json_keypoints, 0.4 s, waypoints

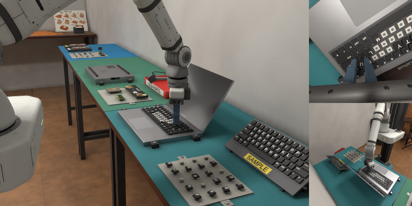R 591 295 849, 0 -1 -100, 32 95 -1, 15. Base. Camera 275 -680 1256, 22 92 -32, 97 -23 1
{"arm": {"points": [591.4, 296.4, 968.9, 585.8, 278.8, 849.0, 597.0, 312.1, 848.7]}, "base": [0.0, 0.0, 0.000]}

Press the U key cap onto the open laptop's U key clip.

{"arm": {"points": [595.8, 354.9, 965.6, 595.9, 339.1, 845.7, 594.9, 370.0, 845.6]}, "base": [0.2, 0.0, 0.000]}
